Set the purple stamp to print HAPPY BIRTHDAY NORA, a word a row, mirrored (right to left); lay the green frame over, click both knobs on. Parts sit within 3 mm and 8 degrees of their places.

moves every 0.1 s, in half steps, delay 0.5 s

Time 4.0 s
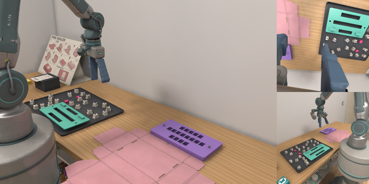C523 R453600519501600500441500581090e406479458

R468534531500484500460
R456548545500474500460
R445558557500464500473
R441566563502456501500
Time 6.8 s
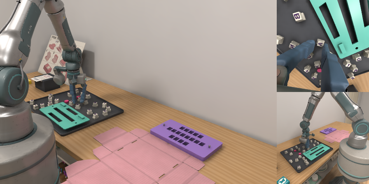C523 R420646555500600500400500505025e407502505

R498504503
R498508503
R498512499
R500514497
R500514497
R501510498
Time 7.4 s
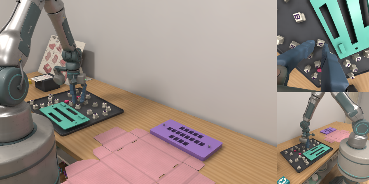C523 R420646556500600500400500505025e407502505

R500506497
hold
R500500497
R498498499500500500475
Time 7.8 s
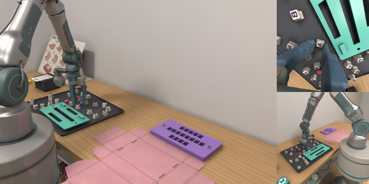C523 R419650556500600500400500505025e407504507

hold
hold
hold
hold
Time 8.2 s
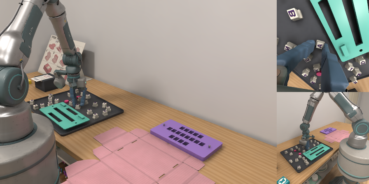C523 R419651556500600500400500505025e407505508

hold
hold
hold
R501482498
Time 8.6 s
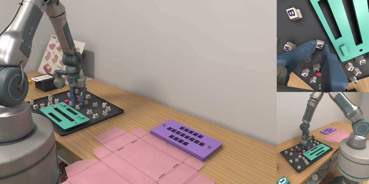C523 R419651556500600500400500505015e407505508

R502464497
R509440491500498500500
R521426488500496500500
R551430472500490500500
R583448455500486500500
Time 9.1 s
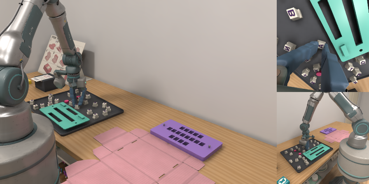C523 R419650556500600500400500505015e407504507

R602466445499484502500
R608480444500482500500
R608490444500478497500
R608494444500476497500
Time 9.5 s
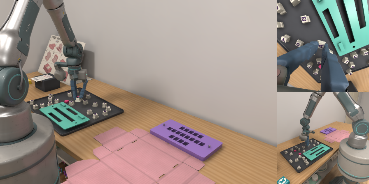C523 R425637553500600500400500501015e408496498

R609496442498476499500
R611500443498476499500
R611500443500474497500
R611500443501474498500
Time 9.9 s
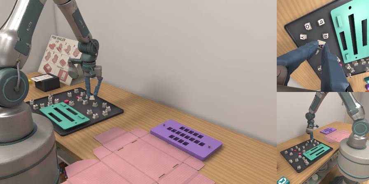C523 R448632542499600501401499487015e419494489

R609498442501474498500
R609500442500474497500
R610500445500474497500
R610500445500476497500
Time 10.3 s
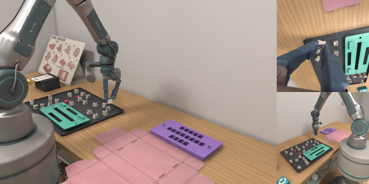C523 R472632530499600500405499469015e430495483

R610500445500476497500
R608500444498478499500
R610502445498480499500
R607508445500480497500
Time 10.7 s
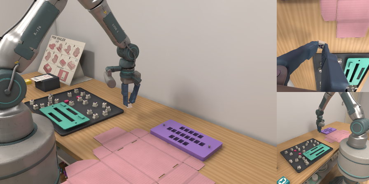C523 R495632518499600501413500451015e442499478

R599516450500484497500
R587522456501488498500
R561528469501490498500
R533528481500494497500
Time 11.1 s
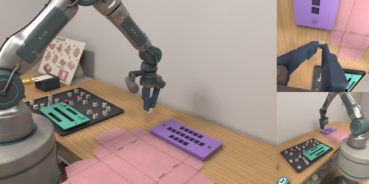C523 R519632506499600500422499438015e455506472

R512522494
R501512498
R497504500
hold
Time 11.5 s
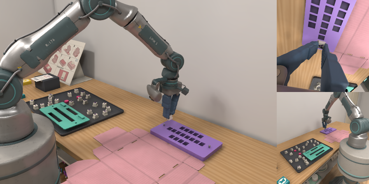C523 R538637497498600501429499430015e466516468

hold
hold
R497498500
hold
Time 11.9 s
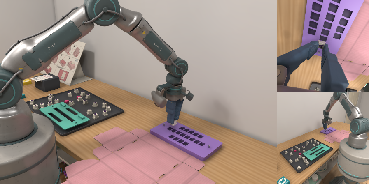C523 R540641496500600500429500429015e468519468

R497498500
hold
hold
hold
R496498502
hold
R496496502
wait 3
R502496490
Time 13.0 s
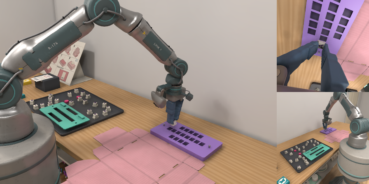C523 R539641496500600500429500429015e468519469

R505494482
R504498483
R502502490
hold
hold
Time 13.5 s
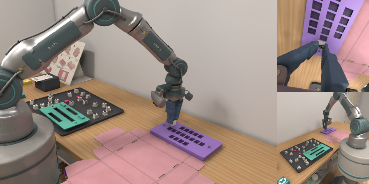C523 R539641496500600500429500429015e468519468

R497498500
hold
hold
hold
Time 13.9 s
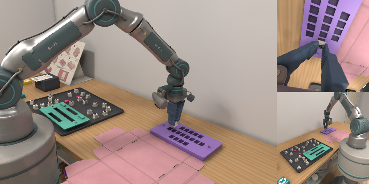C523 R541641493500600500429500429015e469519467

R496508502
R494518501
R496518499498500499500
R497510500
R497506500
R497504500
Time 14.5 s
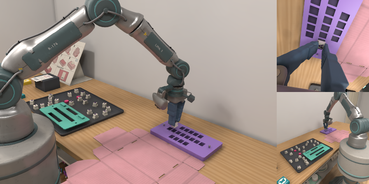C523 R541642493500600500429500429015e469520467

hold
hold
hold
R498500499
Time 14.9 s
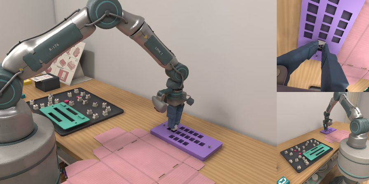C523 R540646493500600499429500429015e470521468

R498504499
R497506500
R497504500
R497504500
R497506500
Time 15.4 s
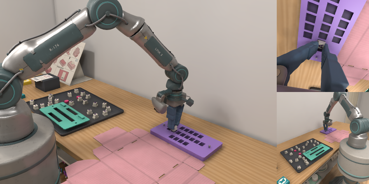C523 R540646493500600499429500429015e470522468

R497506500
R498504499
hold
hold
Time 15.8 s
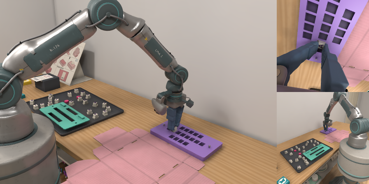C523 R540648493500600499429500429015e471522468

R497502500500500500510
R497502500500500500507
hold
R498498499
hold
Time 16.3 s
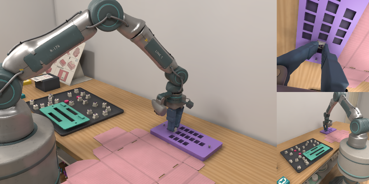C523 R541649493500600499429500429015e471523468

hold
hold
hold
hold
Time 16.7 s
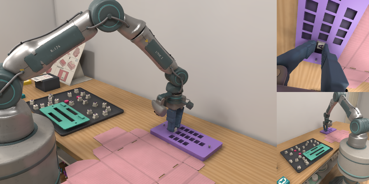C523 R540650493500600499429500429022e472523468

R497494500
R496490499
R496480499
R493468500500500500503
R475456507500496500500
R449452518500492500500
R417458532500486500500
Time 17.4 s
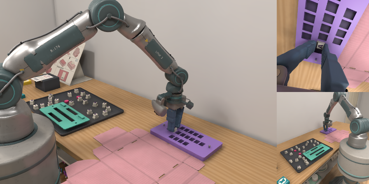C523 R540649493500600499429500429022e471523468

R390472538500482500500
R380484543500480500500
R377490543499476502500
R376494545500474503500
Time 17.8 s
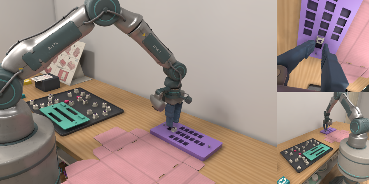C523 R535641494500600500431500427025e466516468

R376498545500472503500
R375498542500470503500
R375498542502470501500
R377498543502470501500
